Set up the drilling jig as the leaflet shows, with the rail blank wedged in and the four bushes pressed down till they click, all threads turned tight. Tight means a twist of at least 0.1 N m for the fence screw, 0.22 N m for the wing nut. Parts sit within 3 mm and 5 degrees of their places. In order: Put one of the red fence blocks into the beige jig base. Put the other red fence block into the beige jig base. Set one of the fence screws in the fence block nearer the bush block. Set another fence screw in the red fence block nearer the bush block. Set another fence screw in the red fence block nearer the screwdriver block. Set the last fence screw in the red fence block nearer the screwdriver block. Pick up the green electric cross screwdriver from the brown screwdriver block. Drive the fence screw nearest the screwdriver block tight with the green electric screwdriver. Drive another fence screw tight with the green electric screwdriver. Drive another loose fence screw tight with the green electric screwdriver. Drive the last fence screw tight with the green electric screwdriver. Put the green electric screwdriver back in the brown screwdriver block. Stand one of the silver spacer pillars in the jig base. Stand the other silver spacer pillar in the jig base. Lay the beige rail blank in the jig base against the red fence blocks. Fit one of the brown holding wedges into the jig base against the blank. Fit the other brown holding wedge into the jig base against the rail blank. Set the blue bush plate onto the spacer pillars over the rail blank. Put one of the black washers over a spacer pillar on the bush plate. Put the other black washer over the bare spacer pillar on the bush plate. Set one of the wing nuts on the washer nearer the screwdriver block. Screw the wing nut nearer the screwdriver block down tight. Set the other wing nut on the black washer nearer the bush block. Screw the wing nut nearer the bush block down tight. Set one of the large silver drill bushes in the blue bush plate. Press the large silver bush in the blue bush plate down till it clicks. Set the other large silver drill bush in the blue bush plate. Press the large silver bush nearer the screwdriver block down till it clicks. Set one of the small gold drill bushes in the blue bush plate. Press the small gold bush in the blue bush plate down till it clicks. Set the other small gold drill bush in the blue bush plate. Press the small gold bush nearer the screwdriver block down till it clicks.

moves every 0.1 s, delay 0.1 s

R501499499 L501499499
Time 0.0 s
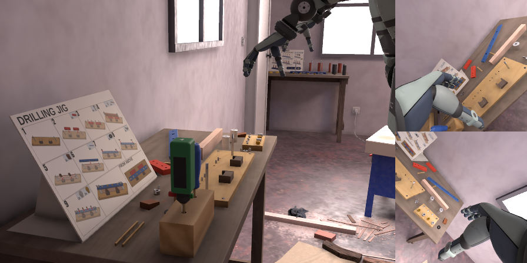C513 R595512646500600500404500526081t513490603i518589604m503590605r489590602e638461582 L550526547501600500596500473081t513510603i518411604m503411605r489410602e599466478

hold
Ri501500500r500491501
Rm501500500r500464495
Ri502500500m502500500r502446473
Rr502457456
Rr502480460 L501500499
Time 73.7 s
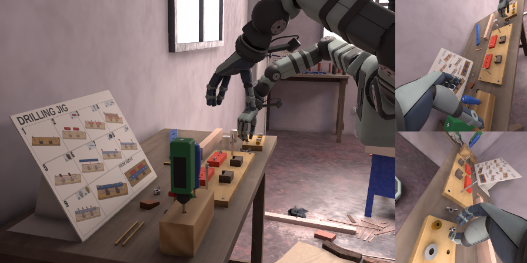C513 R549593630499600500434499425022t513523605i520557605m505557606r492534555e625512646 L522534470500600500569500428081t513510603i518411604m503411605r489410602e583504410

R501506500t500505500i500495500m500494500
Rt500505500i500495500m500494500
Ri500495500
Rt500503499i499499500m500498499
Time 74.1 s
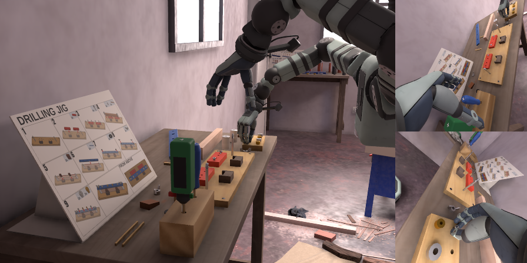C513 R549596630500600500433499425008t513529605i520551605m505550606r492534555e624513646 L522534471500600500569500428081t513510603i518411604m503411605r489410602e583504410

Rr500500499
Rt500504499i500499500m500497499
hold
Rt499503499r500500499
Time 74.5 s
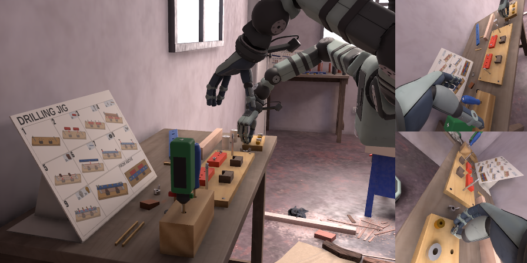C513 R549596630499600500433499425006t513531604i520550605m505549605r492534555e624513646 L522534470500600500569500428081t513510603i518411604m503411605r489410602e583504410

hold
hold
R500490500
R497480500
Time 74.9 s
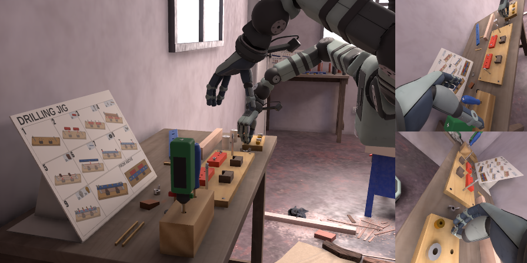C513 R549596630499600500433499425005t513531604i520549606m506548606r492534554e624513646 L522534470500600500569500428081t513510603i518411604m503411605r489410602e583504410

R488479497
R477483492
R469487481501501500500t501503500i499498499
R466488470
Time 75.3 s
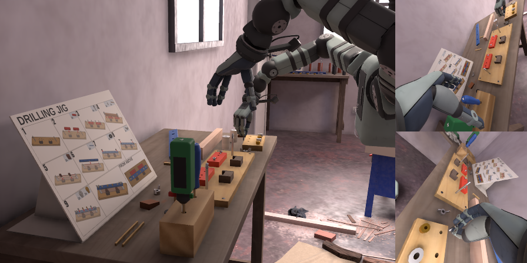C513 R543588629499600500433499425004t512531604i520549606m506547606r492534554e621509645 L522534471500600500569500428081t513510603i518411604m503411605r489410602e583504410

R467490462500501500500
R470492457e470499485
R473494455t500502499i500499500m500499500e470500483
R475495454500501500500e470499481
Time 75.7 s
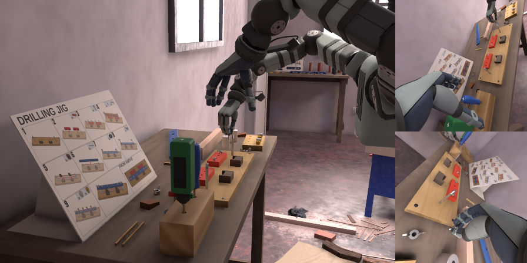C513 R528584614500600500432500426004t513531605i520549605m506547606r492534554e607507638 L522534470500600500569500428081t513510603i518411604m503411605r489410602e583504410

R476496453e470500479
R477497452m500499499
R478498452500501501500
R480498451r500500501
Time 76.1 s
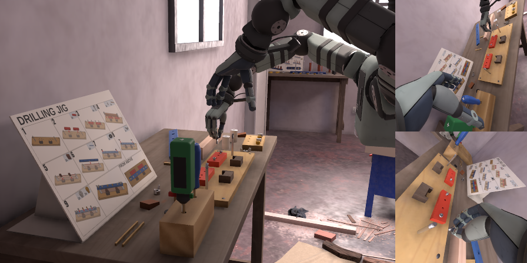C513 R517582594500600500432500427005t513531605i520549606m506547606r492534554e595506630 L522534470500600500569500428081t513510603i518411604m503411605r489410602e583504410

R482499451
R483500450500501500500t500503499
R483500450r500500499
R485501449500501501500
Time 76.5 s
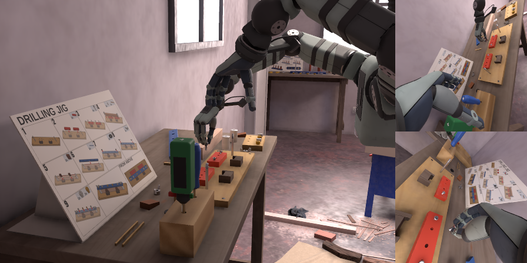C513 R508582572500600501431500428005t513531605i520549606m506547605r492534554e583506617 L522534470500600500569500428081t513510603i518411604m503411605r489410602e583504410

R487501449500501501500e479509465
R490502449
R493503449
R496504449500501500500
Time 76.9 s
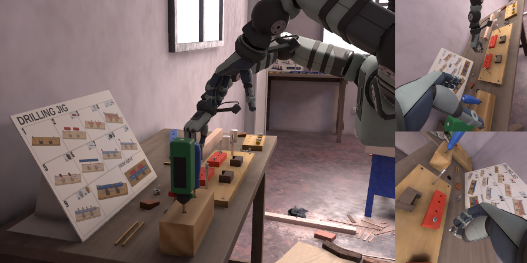C513 R501583552500600501430500429005t513531604i520549606m506548605r492534553e574509601 L522534470500600500569500428081t513510603i518411604m503411605r489410602e583504410

R503504454
R509505462500501501500
R512506476
R512506488
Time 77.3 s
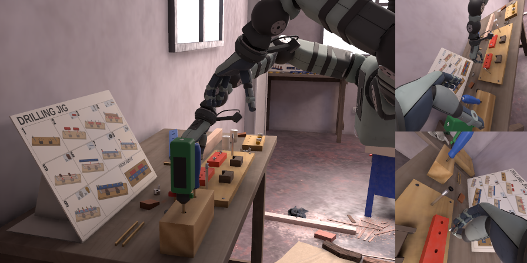C513 R501586529500600501429501430005t513531604i520549606m506548605r492534553e569511587 L522534470500600500569500428081t513510603i518411604m503411605r489410602e583504410

R507503496
R503501500499500500500
hold
hold
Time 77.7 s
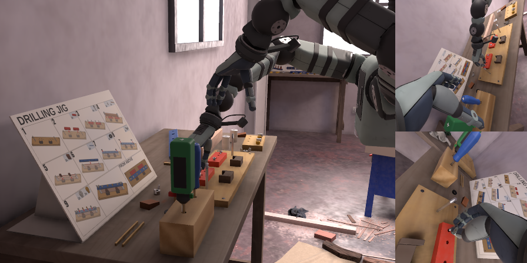C513 R504588526499600500429500430005t513531604i520549606m506548605r492534553e569511586 L522534470500600500569500428081t513510603i518411604m503411605r489410602e583504410

hold
hold
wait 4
R502499502
hold
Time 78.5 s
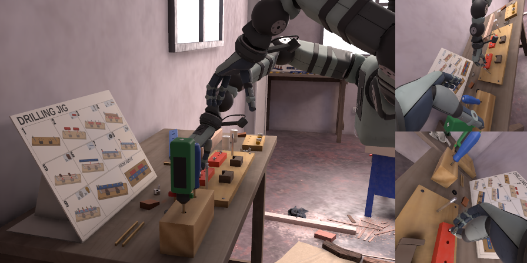C513 R504588526500600500429500430005t513531604i520549606m506548605r492534553e569511587 L522534470500600500569500428081t513510603i518411604m503411605r489410602e583504410

R501499501
hold
hold
R501499502496500500500
R500498504493500500500
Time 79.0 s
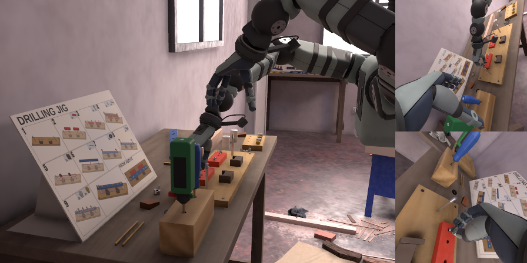C513 R504588526500600500429500430005t513531604i520549606m506548605r492534553e569511587 L522534470500600500569500428081t513510603i518411604m503411605r489410602e583504410

R500498504495500500500
hold
hold
hold
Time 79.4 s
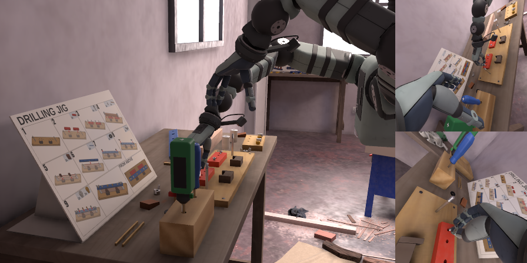C513 R503587527500600494429495430005t513531604i520549606m506548605r492534553e569513590 L522534470500600500569500428081t513510603i518411604m503411605r489410602e583504410

hold
hold
hold
R502500502
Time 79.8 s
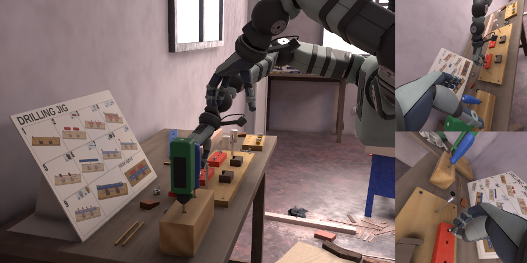C513 R503587527500600494429496430005t513531604i520549606m506548605r492534553e569513590 L522534470500600500569500428081t513510603i518411604m503411605r489410602e583504410

R502501501
R502501500
R502501500
R502502501
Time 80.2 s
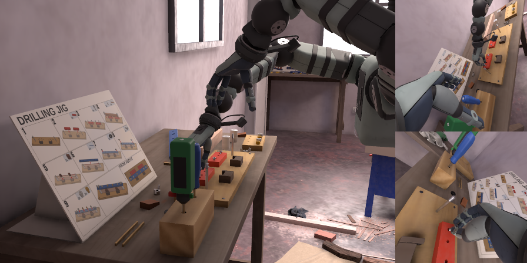C513 R503588527500600494429495430005t513531604i520549606m506548605r492534553e569513590 L522534470500600500569500428081t513510603i518411604m503411605r489410602e583504410

R501502501
R501502501
R502503500
hold
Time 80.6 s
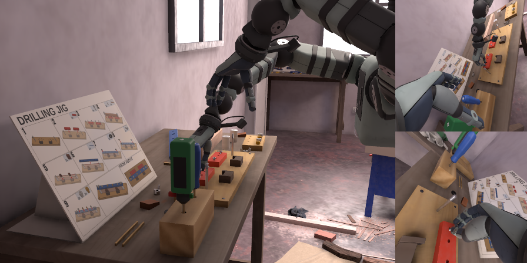C513 R503589527500600494429495430005t513531604i520549606m506548605r492534553e569514590 L522534470500600500569500428081t513510603i518411604m503411605r489410602e583504410

hold
R501500501
hold
hold
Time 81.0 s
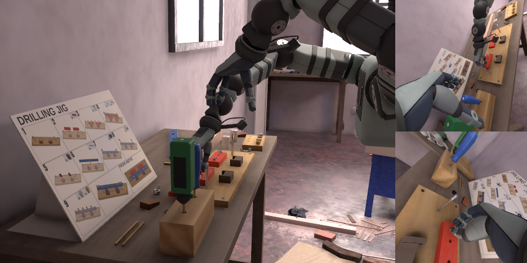C513 R503590527500600494429495430005t513531604i520549606m506548605r492534553e569514590 L522534470500600500569500428081t513510603i518411604m503411605r489410602e583504410

hold
R502501501t500501500
R502503501t500499500i500499500m500499500
Ri500501500m500501500e499507501
R501499500
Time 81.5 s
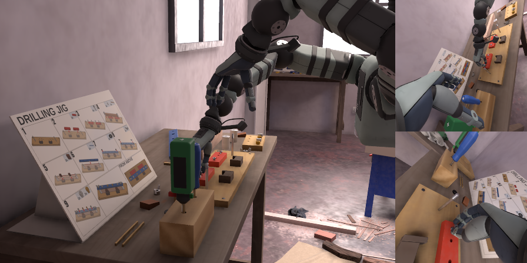C513 R504591527500600494429496430005t513530605i520549606m506548605r492534553e569515590 L522534470500600500569500428081t513510603i518411604m503411605r489410602e583504410

R501493501t500499500i500502500m500502500
R501486501i500502500m500502500
R501484501t500495500i500505500m500505500
R501487500t500493500i500506500m500507500r500500501
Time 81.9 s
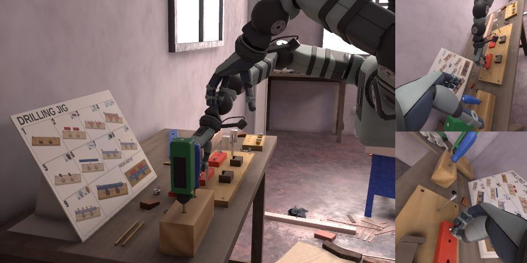C513 R503588527500600494429495430008t513529605i520551606m506549606r492534553e569514591 L522534470500600500569500428081t513510603i518411604m503411605r489410602e583504410

R501492500r500500502
hold
hold
hold
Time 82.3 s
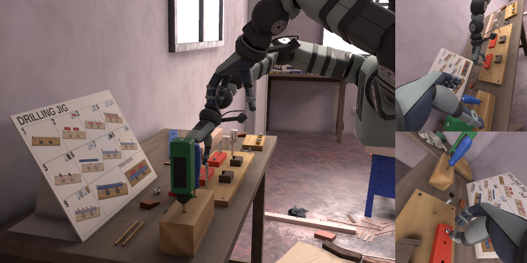C513 R503585527500600494429495430020t513523605i520556606m506556606r492534555e570512591 L522534470500600500569500428081t513510603i518411604m503411605r489410602e583504410

R507492510500502500500 L495501496500496500500t500499501i500502501m500502500r500502500
R513484519500503500500 L488502491500492500500t500496501i500505501m500505500r500505500
R519478529500505500500 L482504487500488500500r500505500
R523476536500506500500 L477505484499486500500t500494501i500505500m500505500r500505500
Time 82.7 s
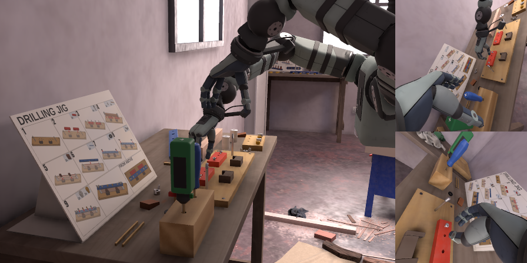C513 R507581532500600494427496432021t513523605i520557606m506556606r492534555e572509595 L518535467501600500575500434081t513508604i518415605m503414605r490413602e583504410

R526475539501506500500 L475506482499484500500m500501500r500505500
R527476540501506499500 L474508481500483500500t500488502i500506501m500503500
R526476541501506499500e529485535 L474509481500484501500t500499500i500501500m500501500r500501500
R526476541501506499500e531488534 L475510481499484501500t500496500i500504500m500502500r500501500
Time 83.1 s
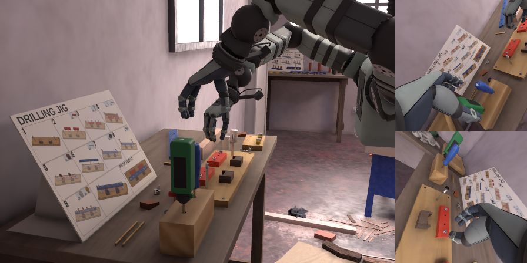C513 R518570549499600495420496440021t513522605i520557606m506556606r492534555e582499611 L506539459501600500589499453068t513500605i518420606m503417605r490419602e580502412

R527476541501506500500 L478509484500485500500t500486500i500509500m500505500
R527477542501506500500 L483510487500488500500t500501500i500499500m500501500
R527478542501506499500 L490510492500492501500t500506499m500501500
R527478541501506499500 L495509497500495501500m500499500
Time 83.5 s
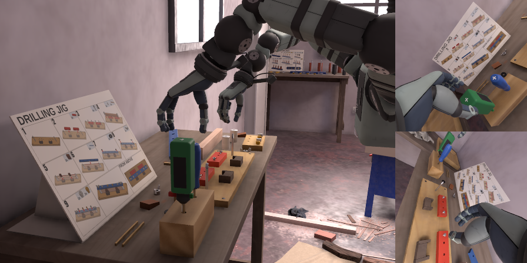C513 R529560566499600496415497447021t513522605i520557606m506556606r492534555e598493625 L497543453501600500596499472060t513495606i518424606m503420605r490419602e577501414

R527478541501506499500 L499505499
R527478542501506500500e540503523 Li500499500
R527478543501507500500e540507521 L502499501499500500500
R527478542501507499500
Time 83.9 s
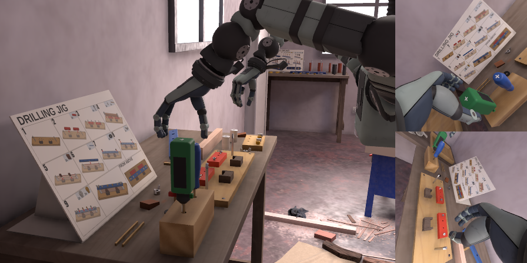C513 R541551584499600497411498455021t513522605i520557606m506556606r492534555e616492636 L496545452501600500597499475070t513502604i518420606m503420605r490419602e577502414

R527479542501506499500
R526479542501506499500
R527479542501506499500
R527480542501506500500
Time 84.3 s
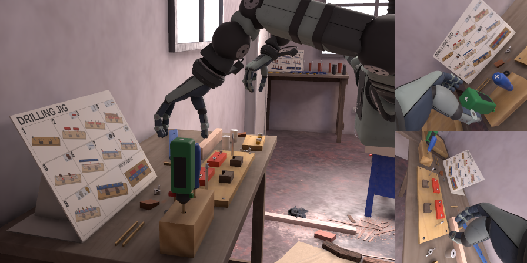C513 R552542602499600498407499464021t513522605i520557606m506556606r492534555e634497642 L496545453501600500597499475070t513502604i518419606m503420605r490419602e576502414

R526482541501506500500
R524484539502506499500
R521488532501505499500
R516493524501504499500
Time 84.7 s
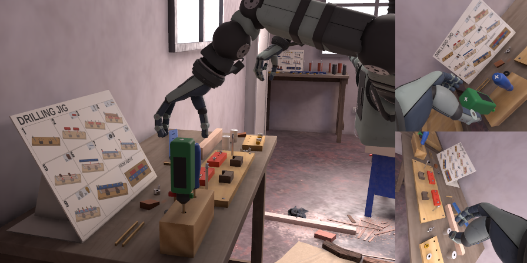C513 R563535619499600499404499473021t513522605i520557606m506556606r492534555e646503645 L496545453501600500597499475070t513502604i518419606m503420605r490419602e576502414

R509497513
R503498504
R501499500
L501500499
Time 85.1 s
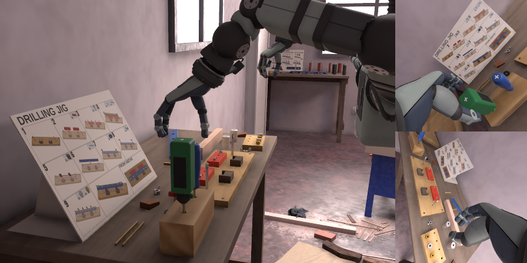C513 R567533624500600500403500475021t513522605i520557606m506556606r492534555e648505646 L496545453501600500597499475070t513502604i518419606m503420605r490419602e576502414

hold
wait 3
R500499499
hold
hold
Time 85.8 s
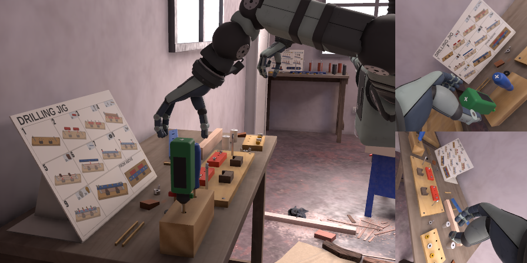C513 R566533624500600500403500475021t513522605i520557606m506556606r492534555e648505646 L496545453501600500597499475070t513502604i518419606m503420605r490419602e576502414

R502500500
L500504499t500496500i500502500m500504500r500504500
L500513499t500495500i500504500m500505500r500505500
L500522499t500495500m500505500r500505500
L500525500501500501500t500495500i500504500m500505500r500505500
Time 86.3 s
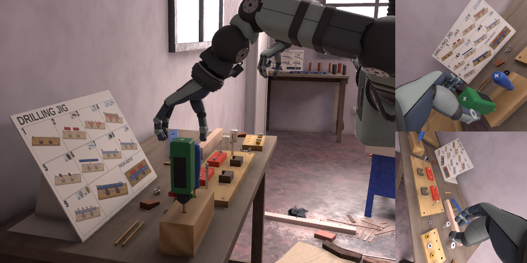C513 R567533624500600500403500475021t513522605i520557606m506556606r492534555e648505646 L495548452501600500597499475064t513499604i518421606m504423605r490422602e576503414

L501524500t500495500i500504500m500505500r500505500
L501521500t500495500i500504500m500505500r500505500
L501515500t500495500i500504500m500505500r500505500
L502510500t500495500i500504500m500505500r500505500
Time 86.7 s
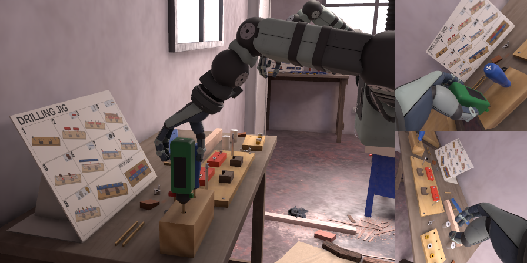C513 R566533624500600500403500475021t513522605i520557606m506556606r492534555e648505646 L495558452500600501597500475053t513493604i518426606m504428605r490428602e576508412

L501505500t500496500i500504500m500505500r500505500
Lt500496500i500504500m500505500r500505500
Lt500496500i500504500m500505500r500505500
Lt500501500i500505500m500505500r500505500
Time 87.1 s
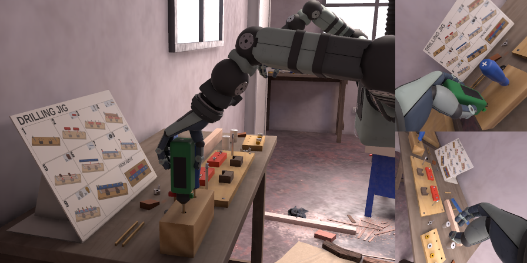C513 R566533624500600500403500475021t513522605i520557606m506556606r492534555e648505646 L495561452500600501597500475044t513489604i518431606m504434605r490434602e576510411

Li500505500m499500500r500505500
Li500505500m500499500r500499500
Li500506500
Li500506500
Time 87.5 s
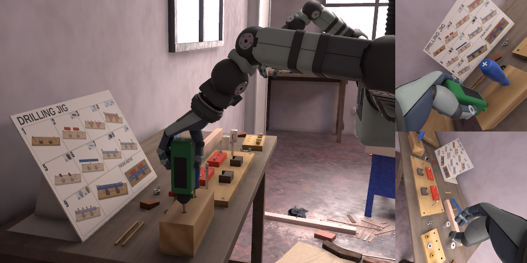C513 R566533624500600500403500475021t513522605i520557606m506556606r492534555e648505646 L495561452500600501597500475041t513490605i517437606m503436605r490438602e576510411

Lt500485498i500508498m500505499r500502500
Lt502470493i500515496m500509498r500504499
Lt504460486i499522492m500512496r500506499
Lr500506499
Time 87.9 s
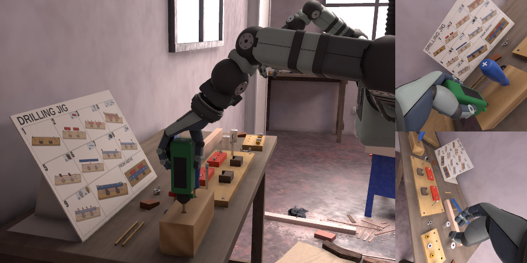C513 R566533624500600500403500475021t513522605i520557606m506556606r492534555e648505646 L495561452500600501597500475037t513488604i518438606m503438605r490437602e576510411

Lt504461486i499525492m500513496
Lt503461486
hold
L502493500
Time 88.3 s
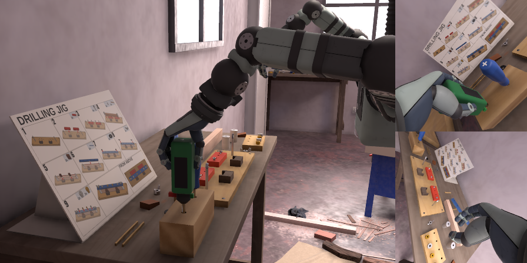C513 R566533624500600500403500475021t513522605i520557606m506556606r492534555e648505646 L495561452500600501597500475035t514487604i516439605m503439605r489439602e576510411

L502481500
L501467501
L502457501t501461485r501505499
L498455502500502500500
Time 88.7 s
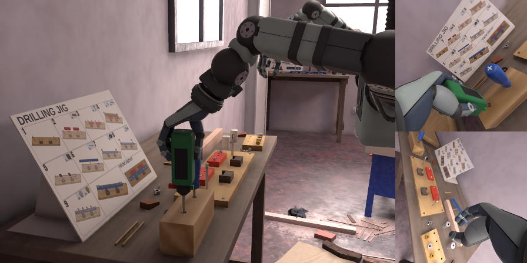C513 R566533624500600500403500475021t513522605i520557606m506556606r492534555e648505646 L495555452500600501597500475035t514487605i516439606m503439605r489439602e577507412

L491458505500507500500
L484463512499511500500
L480465523499514500500
L482471534500516500500
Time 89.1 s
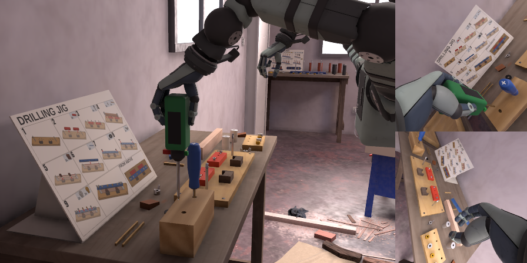C513 R567533624500600500403500475021t513522605i520557606m506556606r492534555e648505646 L491537455501600500594499466035t514487604i516439606m503439605r490439602e574496419

L487480543500516501500e479487529
L492489548500516501500t500461485
L497497550500516500500
L501503550500516500500
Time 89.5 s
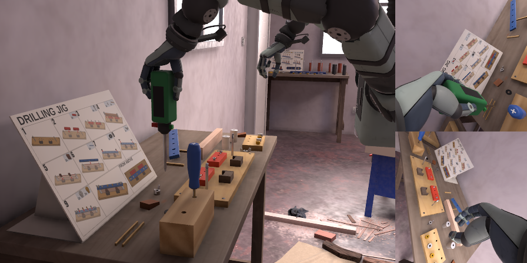C513 R566533624500600500403500475021t513522605i520557606m506556606r492534555e648505646 L485529473501600500583499445035t514487604i516439606m503439605r490439602e566489432

L504508550500517501500
L506511549501517501500
L508513548501516500500
L511515547500516500500
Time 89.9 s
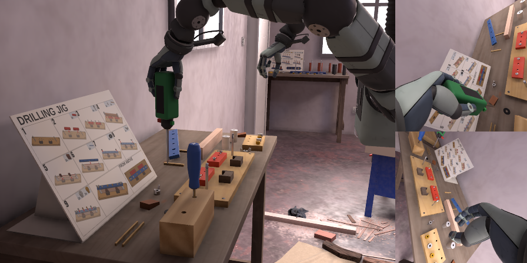C513 R566533624500600500403500475021t513522605i520557606m506556606r492534555e648505646 L486533495500600500567500425036t513487604i516439606m503439605r490439602e560488441

L514516545500516501500
L517518543500516501500
L521520541500516500500e487510514
L524519535501516500500
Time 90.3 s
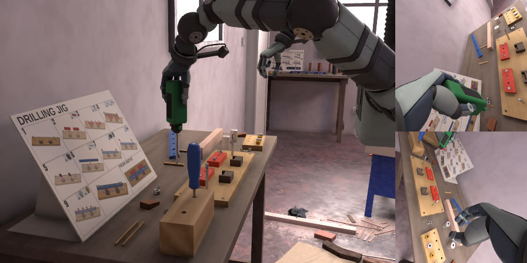C513 R566533624500600500403500475021t513522605i520557606m506556606r492534555e648505646 L492540515500600499547499412036t513487604i516439606m503439605r490439602e555489448

L527517525501514500500
L525512515500511500500
L520509506500507500500
L512505501500504500500t500461485r500505499
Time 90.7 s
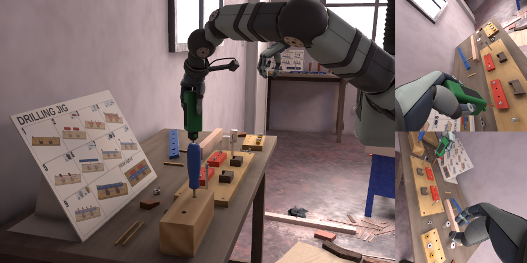C513 R566534624500600500403500475021t513522605i520557606m506556606r492534555e648505646 L502548527500600499527499404036t513487604i516439606m503439605r490439602e552492450

L505501499
hold
hold
hold
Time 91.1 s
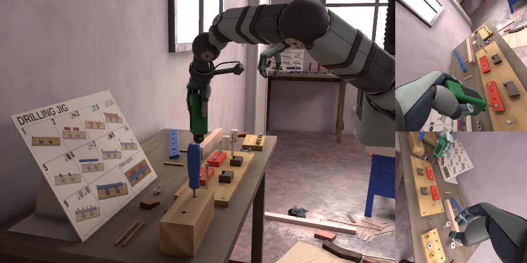C513 R566533624500600500403500475021t513522605i520557606m506556606r492534555e648505646 L505550527500600499524499403036t512487604i516439606m503439605r489439602e552493449

hold
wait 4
L503499500501500501500
L505499501
hold
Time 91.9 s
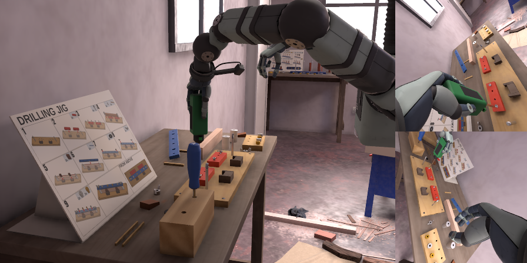C513 R566533624500600500403500475021t513522605i520557606m506556606r492534555e648505646 L506550528500600500524500403036t512487604i516439606m503439605r489439602e552493448

L502498500
hold
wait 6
L501501499
L501504499
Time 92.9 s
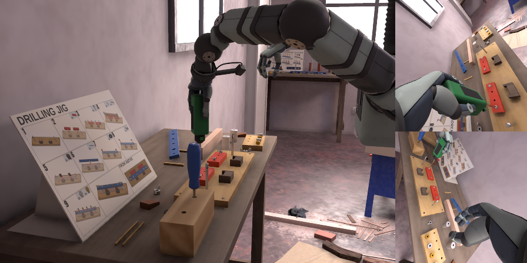C513 R566533624500600500403500475021t513522605i520557606m506556606r492534555e648505646 L506550528500600500524500403036t512487604i516439606m503439605r489439602e552493448

L501506499
L501506499
L501505499
L501506499
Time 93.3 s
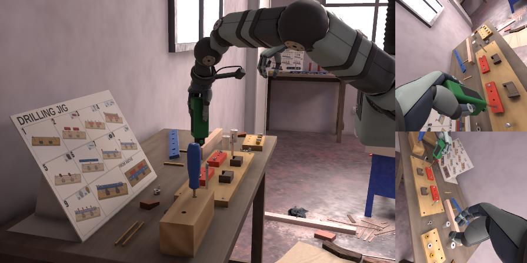C513 R566533624500600500403500475021t513522605i520557606m506556606r492534555e648505646 L506553528499600500524500403036t512487604i516439606m503439605r489439602e552494448

L501507499
L501508498
L500508498
L500509497
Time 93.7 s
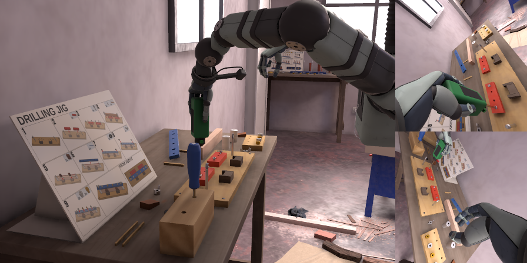C513 R567533624500600500403500475021t513522605i520557606m506556606r492534555e648505646 L506553528499600501524501403036t511487604i516439605m503439605r489439602e552494448

hold
hold
hold
hold
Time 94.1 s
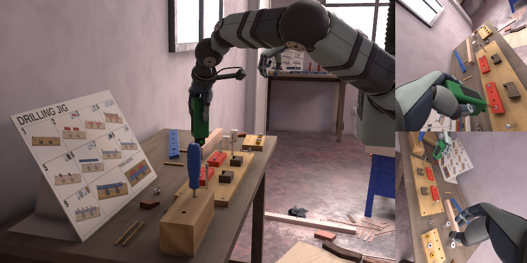C513 R567533624500600500403500475021t513522605i520557606m506556606r492534555e648505646 L506553528499600501524501403036t511487604i516439605m503439605r489439602e552494448

hold
hold
L501509498
hold
